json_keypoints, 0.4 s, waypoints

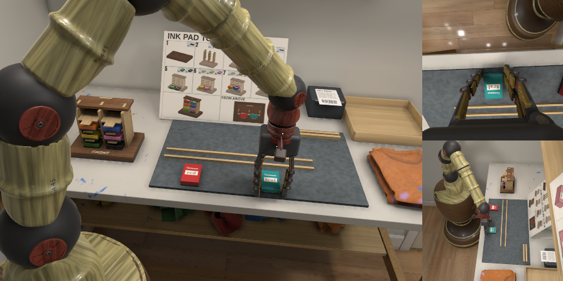R 487 -277 32, 0 0 -100, -34 94 0, 58. Base. Camera -203 -417 662, 74 34 -58, 43 -90 3
{"arm": {"points": [487.3, -277.0, 151.6, 500.3, -314.1, 31.7, 474.1, -240.8, 31.5]}, "base": [0.0, 0.0, 0.000]}

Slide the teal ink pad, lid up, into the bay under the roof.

{"arm": {"points": [486.5, -277.7, 151.9, 496.8, -304.4, 31.9, 477.5, -250.1, 32.0]}, "base": [0.5, 0.9, -0.001]}
